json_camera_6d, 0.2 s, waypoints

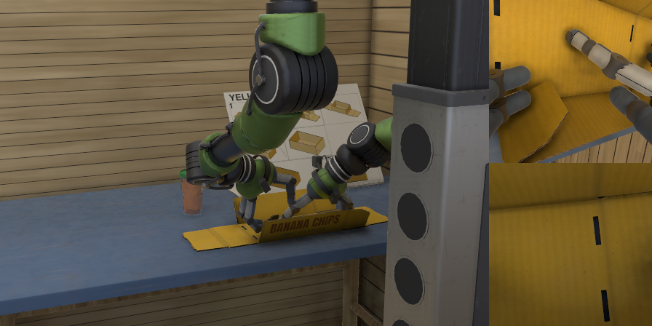R 163 126 1433, -15 69 70, 93 -13 33, 126, tips 0 -89 137, 12 82 142, -12 88 138. L 68 107 1334, 40 67 63, 78 -61 16, 66, tips 0 42 142, 12 -41 143, -12 -41 143. Base. Camera 1263, -1 -97 -24
{"right": {"position": [0.163, 0.126, 1.433], "rotation": [-0.320, -0.708, 0.630, 0.935, -0.128, 0.331], "gripper": 0.126, "thumb": [0.000, -0.089, 0.137], "index": [0.012, 0.082, 0.142], "middle": [-0.012, 0.088, 0.138]}, "left": {"position": [0.068, 0.107, 1.334], "rotation": [-0.488, -0.424, 0.763, 0.777, -0.609, 0.159], "gripper": 0.066, "thumb": [0.000, 0.042, 0.142], "index": [0.012, -0.041, 0.143], "middle": [-0.012, -0.041, 0.143]}, "base": [0.000, 0.000, 0.000]}

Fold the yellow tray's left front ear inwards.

{"right": {"position": [0.169, 0.144, 1.433], "rotation": [-0.347, -0.695, 0.630, 0.930, -0.167, 0.329], "gripper": 0.126, "thumb": [0.000, -0.085, 0.139], "index": [0.012, 0.082, 0.142], "middle": [-0.012, 0.082, 0.142]}, "left": {"position": [0.056, 0.105, 1.335], "rotation": [-0.490, -0.422, 0.763, 0.775, -0.611, 0.159], "gripper": 0.057, "thumb": [0.000, 0.037, 0.135], "index": [0.012, -0.036, 0.136], "middle": [-0.012, -0.032, 0.131]}, "base": [0.000, 0.000, 0.000]}
